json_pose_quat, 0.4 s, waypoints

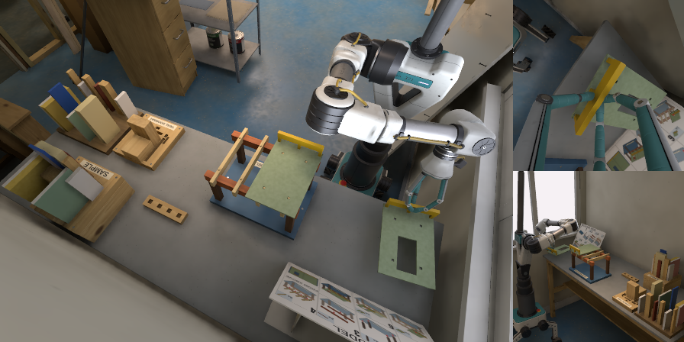R 376 179 96, 39 9 -92, 89 20 40, 5, tips 0 -14 198, 3 5 199, -3 5 199. Base. Camera 918 -46 927, -43 -30 -85, -51 86 -5
{"arm": {"position": [0.376, 0.179, 0.096], "rotation": [0.128, 0.613, 0.763, 0.160], "gripper": 0.005, "thumb": [0.000, -0.014, 0.198], "index": [0.003, 0.005, 0.199], "middle": [-0.003, 0.005, 0.199]}, "base": [0.000, 0.000, 0.000]}

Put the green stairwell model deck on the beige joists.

{"arm": {"position": [0.414, 0.157, 0.221], "rotation": [0.131, 0.622, 0.755, 0.158], "gripper": 0.064, "thumb": [0.000, 0.022, 0.181], "index": [-0.040, -0.023, 0.168], "middle": [0.040, -0.023, 0.168]}}
